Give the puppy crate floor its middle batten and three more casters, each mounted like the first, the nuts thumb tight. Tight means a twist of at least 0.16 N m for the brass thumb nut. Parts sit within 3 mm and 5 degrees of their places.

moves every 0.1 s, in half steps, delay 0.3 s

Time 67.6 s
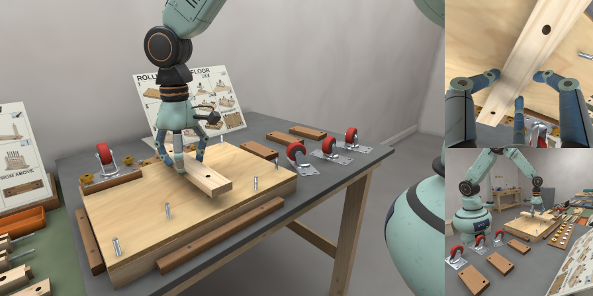C522 R474562380500600498420499441059t500457646i530518646m471518646e536442364

R501512498
R501512498
R500512500
R500512500
R500512500
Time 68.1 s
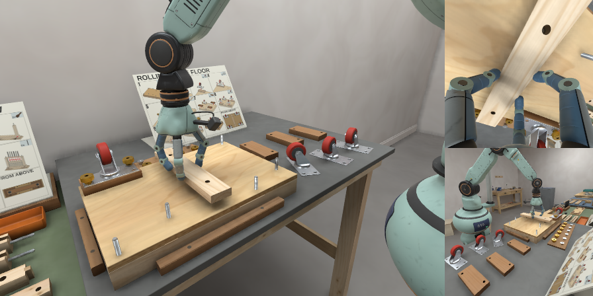C522 R474564379498600499420498441059t500457646i530518646m471518646e536442364

R500514500
R500512500
R500508500
hold
R500502500
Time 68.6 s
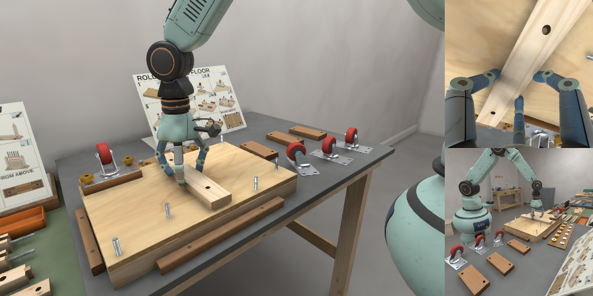C522 R474568379498600499420498441059t500457646i530518646m470518646e534444364

hold
Rt500511498i499495499m501495499
Rt500504500i500498500m500498500
Rt500499500i501500500m499500500
Rt500497500i503501500m497501500
Rt500495500i505502500m495502500
Rt500483500i520510500m479510500
Ri521511500m478511500
Rt500492500i515508500m485508500
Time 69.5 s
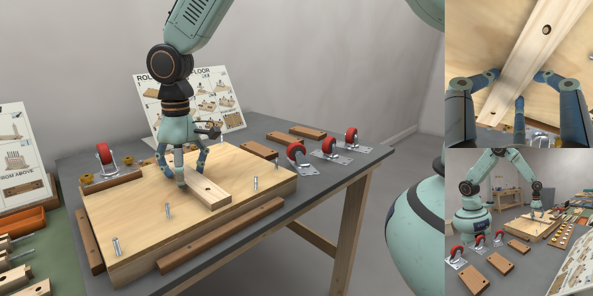C522 R473569379498600499420498441063t500454646i531519646m469519646e534445364

Ri506503500
hold
R502496501
R505478507
R515460519
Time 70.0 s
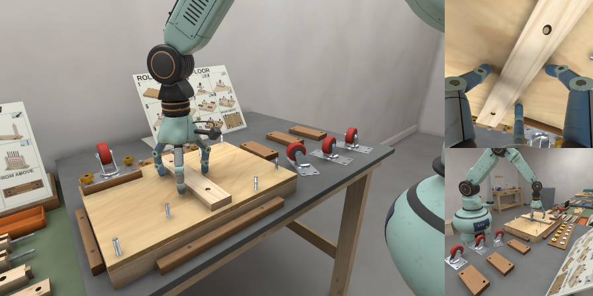C522 R474569379498600499420498441101t500441647i550529646m450529646e534445364

R537456550500502500500
R560462578
R572468594501502498500
R573476596
R574484599501502498500
